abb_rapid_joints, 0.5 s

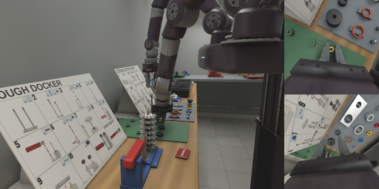R joints 28 36 23 108 -1 13 -153, 366 -351 167, 1 -1 -100, -80 -60 0, 41. L joints -48 44 75 47 130 22 20, 307 -175 26, 10 -53 -84, -98 -18 0, 17. Torso joints 881. Base. Camera 246 719 326, 16 -97 -19, -99 -16 -2
T_ROB_R: MoveAbsJ [27.6,35.6,22.6,108.4,-1.1,12.7,-153.2], vmax, fine, tool0;
T_ROB_R: g_MoveTo 40.9;
T_ROB_L: MoveAbsJ [-47.5,44.2,75.2,46.6,130.0,21.8,19.8], vmax, fine, tool0;
T_ROB_L: g_MoveTo 17.1;
Set_torso [880.7];
Set_base [0.0,0.0,0.0];

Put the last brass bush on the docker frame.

T_ROB_L: MoveAbsJ [-43.4,21.4,79.3,64.9,125.1,22.0,22.0], vmax, fine, tool0;
T_ROB_L: g_MoveTo 11.9;
Set_base [0.0,-0.1,0.0];
